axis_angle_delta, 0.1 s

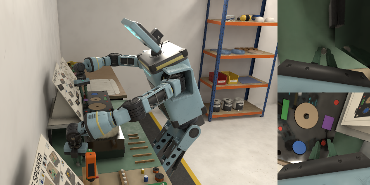R 554 -321 145, -14 23 -96, 87 50 0, 24. L 615 361 26, -6 -24 -97, -97 26 -1, 18. Base. Camera 592 1536 835, -23 -91 -34, -97 23 3

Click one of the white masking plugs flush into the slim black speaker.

right position: -0.4 0.6 1.6; rotation: -0.99 0.05 -0.15 0.1
left position: 0.0 0.0 0.0; gripper: 0.0
base: 0.0 0.0 0.0
